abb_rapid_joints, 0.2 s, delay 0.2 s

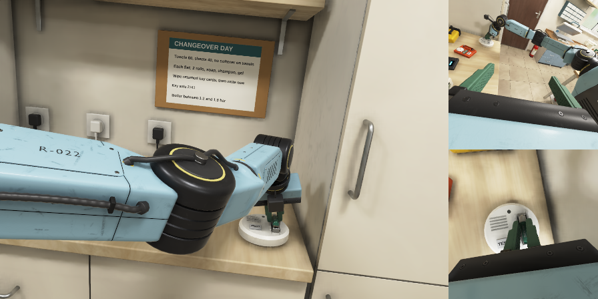R joints 59 62 -49 48 -110 58 -22, 552 -672 52, 49 -18 -85, 1 -98 21, 13. L joints 61 3 -20 90 -82 94 -23, 424 -44 343, -27 -91 -31, -96 23 17, 110. Torso joints 276. Camera -154 -565 390, 97 4 -26, 6 -99 10
T_ROB_R: MoveAbsJ [58.6,61.6,-48.7,47.9,-110.0,58.2,-22.4], vmax, fine, tool0;
T_ROB_R: g_MoveTo 12.9;
T_ROB_L: MoveAbsJ [60.6,3.2,-20.4,90.5,-82.2,93.7,-23.3], vmax, fine, tool0;
T_ROB_L: g_MoveTo 110.0;
Set_torso [275.9];

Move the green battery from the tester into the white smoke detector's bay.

T_ROB_R: MoveAbsJ [58.6,61.5,-48.7,47.8,-110.0,58.2,-22.5], vmax, fine, tool0;
T_ROB_R: g_MoveTo 27.9;
